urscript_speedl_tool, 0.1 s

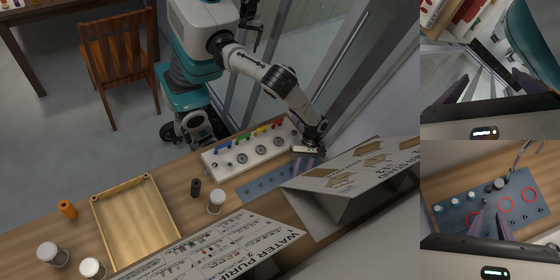R 468 1073 509, 1 92 -40, -100 3 4, 35. L 229 936 1104, 1 100 0, -99 1 14, 128. Base. Camera 1164, 8 85 52, 100 -9 0

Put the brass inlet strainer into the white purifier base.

speedl(in_tool([0.085, -0.055, 0.083, 0.24, 0.14, -0.77]), a=5) # right
rq_move(186) # right
speedl(in_tool([0.000, 0.000, 0.000, 0.00, 0.00, 0.00]), a=5) # left
rq_move(0) # left
set_base([0.000, 0.000, 0.00])
